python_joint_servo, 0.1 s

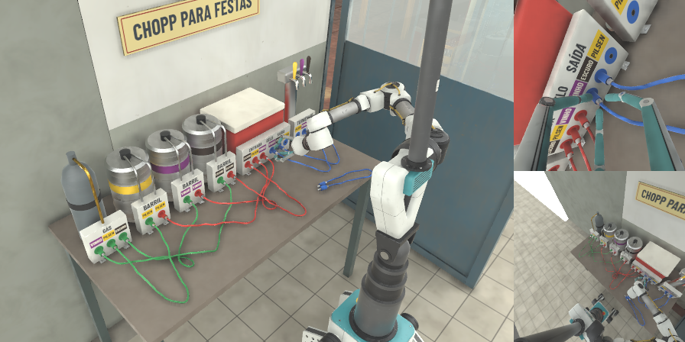R joints 96 44 -100 116 -148 71 89, 677 -123 855, 79 0 -62, -62 5 -79, 28, tips 0 -22 199, 17 10 199, -17 10 199. Torso joints 267. Base. Camera -389 1072 1973, 56 -56 -61, -70 -71 1
arm.servo_j([1.676, 0.776, -1.746, 2.033, -2.578, 1.234, 1.558])
arm.gripper.move(0.028)
arm.move_thumb(0.000, -0.022, 0.199)
arm.move_index(0.017, 0.010, 0.199)
arm.move_middle(-0.017, 0.010, 0.199)
torso.move(0.267)
base.move(0.000, 0.000, 0.000)

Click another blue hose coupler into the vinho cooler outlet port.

arm.servo_j([1.719, 0.767, -1.726, 1.941, -2.352, 1.204, 1.422])
arm.gripper.move(0.035)
arm.move_thumb(0.000, -0.024, 0.200)
arm.move_index(0.020, 0.012, 0.199)
arm.move_middle(-0.021, 0.012, 0.199)
